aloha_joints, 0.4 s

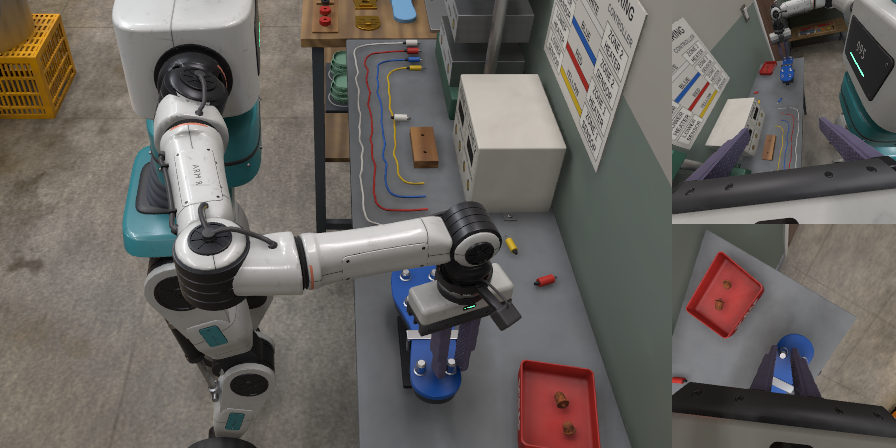R joints 69 85 -69 93 -92 90 82, 400 -527 98, 2 0 -100, -96 -27 -2, 25. L joints 53 64 -3 128 -56 92 -17, 318 175 362, 18 -73 -66, -98 -14 -11, 128. Torso joints 387. Base. Camera 185 -1132 956, 6 73 -69, 100 -8 0
[0.922, 1.119, -0.047, 2.228, -0.970, 1.609, -0.303, 1.00, 1.213, 1.485, -1.201, 1.626, -1.601, 1.567, 1.437, 0.20, 0.387, 0.000, 0.000, 0.000]

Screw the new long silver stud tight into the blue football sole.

[0.921, 1.119, -0.047, 2.228, -0.970, 1.610, -0.303, 1.00, 1.186, 1.479, -1.170, 1.622, -1.607, 1.576, 0.535, 0.20, 0.387, 0.000, 0.000, 0.000]
